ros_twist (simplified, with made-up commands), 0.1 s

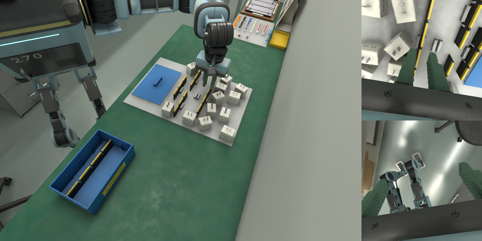R 280 -299 258, 0 0 -100, -26 -97 0, 110. L 435 527 112, 0 0 -100, -77 -64 0, 19. Base. Camera 908 152 682, -51 29 -81, 43 90 5

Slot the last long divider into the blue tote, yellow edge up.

right_twist: {linear: {x: 0.000, y: 0.000, z: 0.000}, angular: {x: 0.00, y: 0.00, z: 0.00}}
right_gripper: {position: 0.110}
left_twist: {linear: {x: -0.031, y: 0.019, z: -0.148}, angular: {x: 0.00, y: 0.00, z: 0.00}}
left_gripper: {position: 0.013}
cmd_vel: {linear: {x: 0.000, y: 0.000}, angular: {z: 0.00}}
